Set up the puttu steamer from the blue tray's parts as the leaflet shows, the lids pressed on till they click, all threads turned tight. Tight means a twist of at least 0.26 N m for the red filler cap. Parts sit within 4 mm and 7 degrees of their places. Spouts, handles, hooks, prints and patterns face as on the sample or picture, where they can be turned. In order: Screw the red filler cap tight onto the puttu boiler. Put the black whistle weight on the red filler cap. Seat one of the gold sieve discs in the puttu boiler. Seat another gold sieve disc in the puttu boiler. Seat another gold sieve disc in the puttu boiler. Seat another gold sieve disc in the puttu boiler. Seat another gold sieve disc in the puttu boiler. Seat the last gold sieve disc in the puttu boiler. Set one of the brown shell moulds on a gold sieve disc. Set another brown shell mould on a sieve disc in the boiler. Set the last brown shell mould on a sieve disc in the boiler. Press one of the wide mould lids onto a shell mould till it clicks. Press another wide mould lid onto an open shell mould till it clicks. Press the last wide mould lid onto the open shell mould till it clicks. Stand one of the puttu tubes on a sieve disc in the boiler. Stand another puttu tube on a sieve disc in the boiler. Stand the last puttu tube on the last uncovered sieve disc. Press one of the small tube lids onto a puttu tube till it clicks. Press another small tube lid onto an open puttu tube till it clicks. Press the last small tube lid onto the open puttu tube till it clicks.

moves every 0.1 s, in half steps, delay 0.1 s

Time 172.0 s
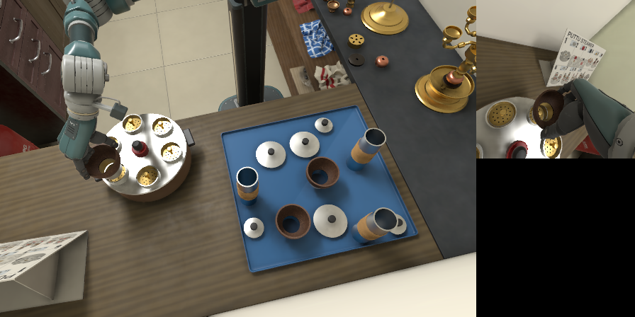C565 R404654327500600501445501417059t515496625i515596626m507545563r490542556l478542551e393620426

R502514504
R502518504
R502520504
R500518502
R500516502
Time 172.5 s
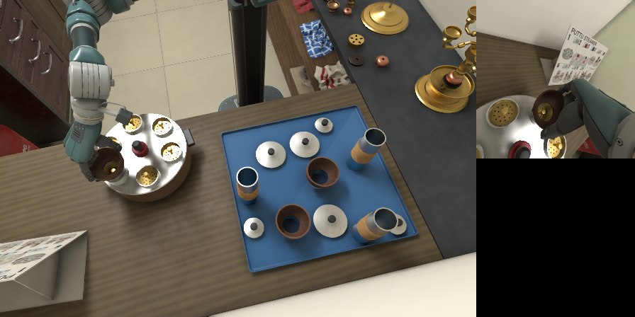C565 R404659327500600501445501417059t515496625i515596626m507545563r490542556l478542551e393620427

hold
hold
hold
Rt498494499i500499501m500500499r499501499
Rt497486496i500511497
Rt497483494
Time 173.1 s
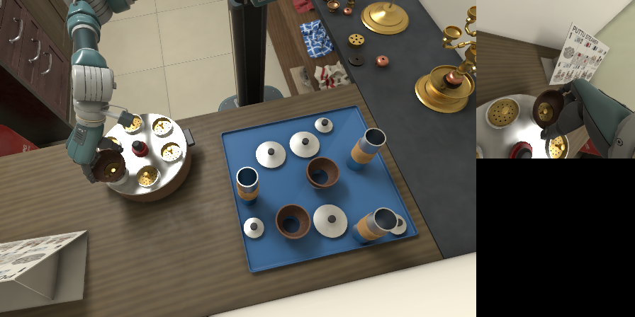C565 R404661327500600501445501417061t515495625i515597626m507545563r490543556l478542551e393620427

Rt497482491i500511496
R502500502t499494497i503511496
Rt500502501i505508497
Ri505506498
hold
